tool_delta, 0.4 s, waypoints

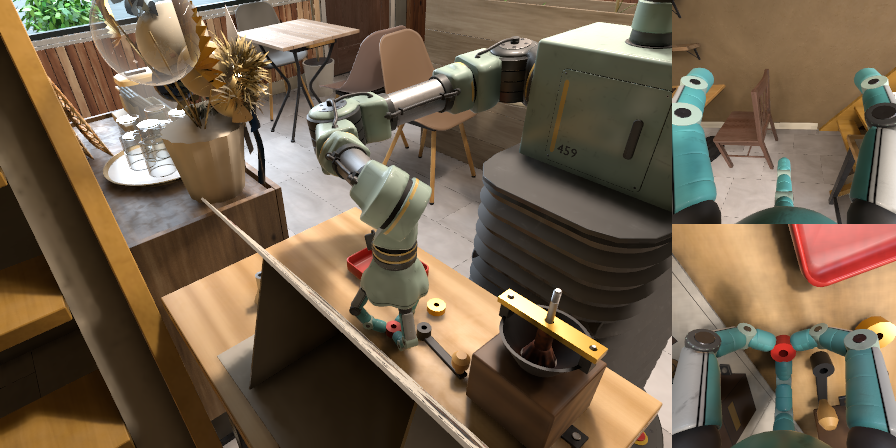R 54 539 477, 0 100 0, 97 0 -23, 18, tips 0 -18 131, 14 7 132, -15 9 132. L 437 159 76, -74 7 -67, -63 -43 64, 142, tips 0 82 147, 71 -41 147, -71 -41 147. Base. Camera 540, -4 57 82, 100 7 0

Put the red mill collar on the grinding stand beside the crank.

R500500500500500500502t500498500i502501500m498501500 L500500500 B500500500
